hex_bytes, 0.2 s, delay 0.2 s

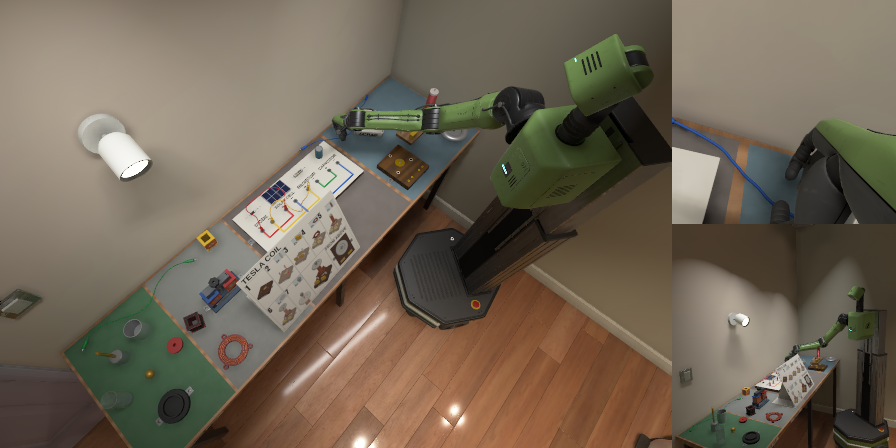R 25 1211 1029, -5 100 1, -44 -3 90, 13, tips 18 27 107, 17 67 108, 7 43 74, -10 40 66. Base. Camera 1238, 1 90 44, 100 -1 0

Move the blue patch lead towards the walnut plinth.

81C804870823813803DC8800800800800800800800800800800800800800800800
